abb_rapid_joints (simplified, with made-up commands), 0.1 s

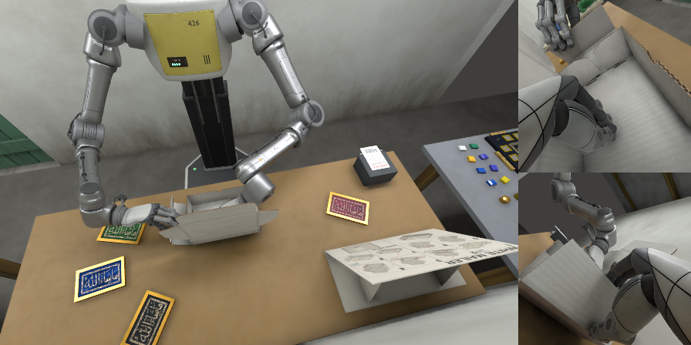R joints 25 33 -19 89 110 -59 -82, 633 -115 87, 27 64 -72, -3 75 66, 45, tips 13 17 134, 25 78 135, 7 78 135, -11 80 131. L joints 40 33 -47 94 69 -63 -30, 617 78 18, 1 1 -100, -19 98 1, 0, tips 18 -45 134, 24 -53 135, 7 -50 133, -11 -56 131. Torso joints 833. Base. Camera 983 130 877, -55 8 -83, 14 99 0
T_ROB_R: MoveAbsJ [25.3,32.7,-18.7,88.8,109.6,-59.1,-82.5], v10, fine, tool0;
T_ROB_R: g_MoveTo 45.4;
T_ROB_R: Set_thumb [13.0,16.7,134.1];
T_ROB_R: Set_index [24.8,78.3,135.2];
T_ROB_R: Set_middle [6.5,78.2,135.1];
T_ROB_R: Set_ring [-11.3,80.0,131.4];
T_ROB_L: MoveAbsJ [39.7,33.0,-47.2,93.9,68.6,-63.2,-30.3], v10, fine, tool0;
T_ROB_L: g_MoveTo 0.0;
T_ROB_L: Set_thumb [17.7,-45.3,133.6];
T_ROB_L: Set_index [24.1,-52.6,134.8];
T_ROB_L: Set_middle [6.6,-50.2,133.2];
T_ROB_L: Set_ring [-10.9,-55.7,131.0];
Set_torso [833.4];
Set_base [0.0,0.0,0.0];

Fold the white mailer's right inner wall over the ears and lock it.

T_ROB_R: MoveAbsJ [25.6,31.1,-19.2,90.9,109.0,-57.1,-80.2], v200, fine, tool0;
T_ROB_R: g_MoveTo 45.3;
T_ROB_R: Set_thumb [14.0,19.7,133.1];
T_ROB_R: Set_index [24.8,83.3,135.2];
T_ROB_R: Set_middle [6.5,83.2,135.1];
T_ROB_R: Set_ring [-11.3,87.0,131.4];
T_ROB_L: MoveAbsJ [38.9,32.4,-47.7,92.6,68.3,-62.1,-31.3], v80, fine, tool0;
T_ROB_L: Set_thumb [21.7,-76.3,117.6];
T_ROB_L: Set_index [20.4,-35.7,126.3];
T_ROB_L: Set_middle [5.5,-44.6,130.0];
T_ROB_L: Set_ring [-11.0,-55.6,131.0];
Set_torso [832.1];
Set_base [0.0,0.1,0.0];
